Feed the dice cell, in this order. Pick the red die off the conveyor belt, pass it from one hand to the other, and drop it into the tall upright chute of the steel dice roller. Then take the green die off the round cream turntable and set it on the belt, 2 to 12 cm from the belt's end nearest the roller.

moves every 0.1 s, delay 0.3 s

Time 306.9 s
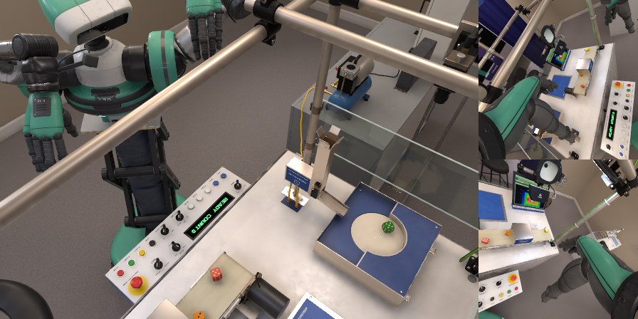C549 R407653389500600500511500401096t515488623i521606624m504606625r487607622l472604602e331631450 L476623450500600500489500599096t515512623i521394624m504394625r487393622l472396602e499636527

hold
Rm500498500
Ri498500500m500481499r500489501l500498501
Ri496500500m500456485r500458494l502476507
Ri495500500m502445462r502437467l506446496
Rm502459456r503450448l507439468
Ri498500500m502483469r502477457l505462455
Rl501489465
Rm500499494l500500486
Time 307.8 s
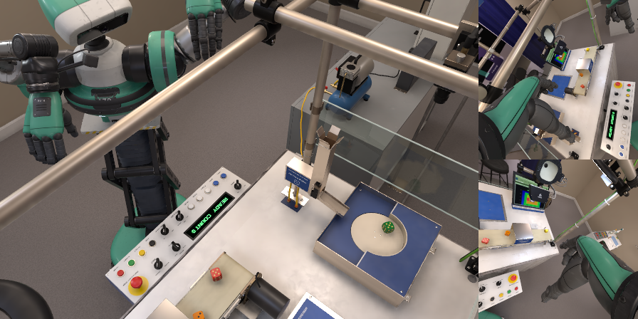C549 R407653389500600500511500401073t515488623i516605624m505548591r489543590l477549597e331631450 L476623450500600500489500599096t515512623i521394624m504394625r487393622l472396602e499636527

Rm500500496r500500498l500502495
Rr500500498l500501497 Lm500502500
Rr500500498 Li498500500m500519499r500511501l500502501
Rr500500498l501500499 Li496500500m500544485r500542494l502524507
Rl501500499 Li495500500m502555462r502563467l506554496
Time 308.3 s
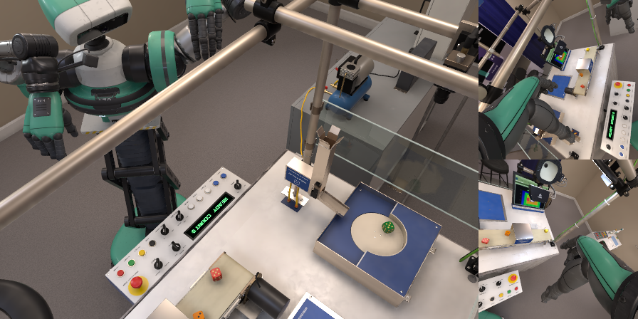C549 R407653389500600500511500401072t515488623i515605624m506544575r490539569l478539561e331631450 L476623450500600500489500599096t515512623i521394624m504394625r487393622l472396602e499636527

Lm502541456r503551448l507561468
Rr500501499 Li498500500m502517469l504537454
Ll502511464
Rr500501499 Lm500501494r500500495l501500487
Lm500500496r500499495l501500495
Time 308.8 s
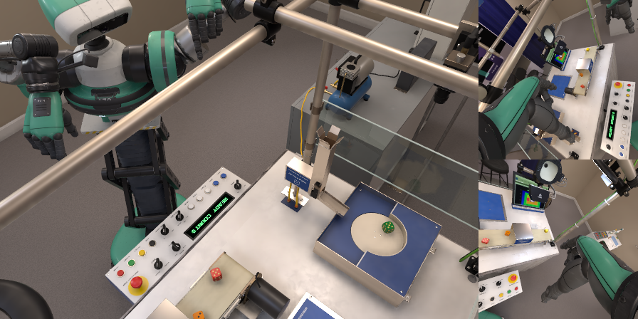C549 R407653389500600500511500401072t515488623i515605624m506544575r490540567l479539560e331631450 L476623450500600500489500599071t515512623i516395624m506456579r490461572l478462569e499636527

R500501500 L500501500r500500498l500500498
R500504500e500506498 L500504500r500500498e500504500
R500508500e500513496 L500508500r500500499l500500499e499508500
R500513500e500518495 L500513499e499513500
R500516499e500521496 L500516499r500499499e499516499
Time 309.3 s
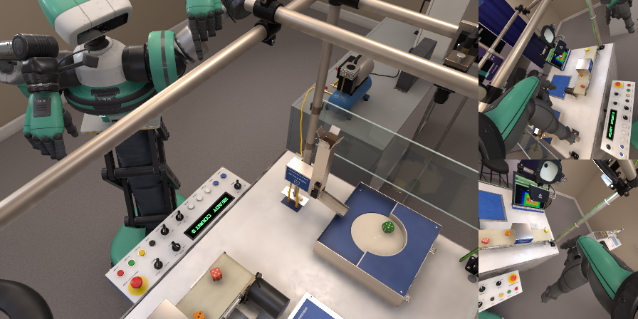C549 R407653389500600500511500401072t515488623i515605624m506544575r490540566l479539560e331632449 L476624450500600499489500599072t515512623i515394624m506456575r490461568l479462561e499637527

R500520499e500523496 L500519500e499520499
R500523500e499526495 L500522500e500523498
R500525500e498527494 L500525500e502525498
R500526500e498526494 L499525500e502525498
R500523500e499524495 L500522499e501523497
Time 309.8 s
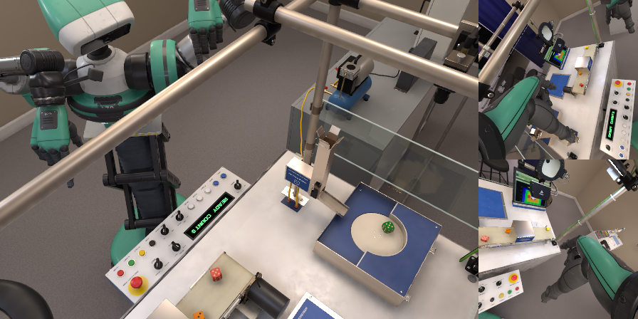C549 R407664388500600500511500401072t515488623i515605624m506544575r490540566l479539560e331644446 L476634449500600500489500599072t515512623i515394624m506456575r490460566l479461560e499647526

R500520500e500523495 L500520499e500521497
R500519500e500523495 L500519500e500521497
R499520500501500500500e500523495 L500520500501500500500e500521497
R500521499e499523495 L500521500e501522497
R500520499e499522495 L500520500e501522497
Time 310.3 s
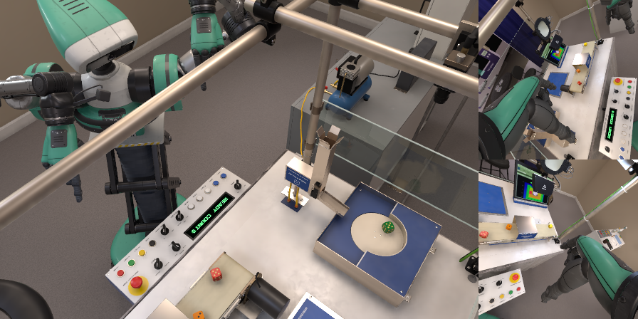C549 R408677388500600500511500401072t515488623i515605624m506544575r490540566l479539560e330658443 L476647449500600500489500599072t515512623i515394624m506456575r490460566l479461560e500660525

R500521500e499522494 L500521499e501523497
R500521500e499523494 L500520499e501522496
R500520500e499522494 L499519500e500522496
R500520500e499523494 L499520500e501523496
R500520500e499523494 L500521500e501523496
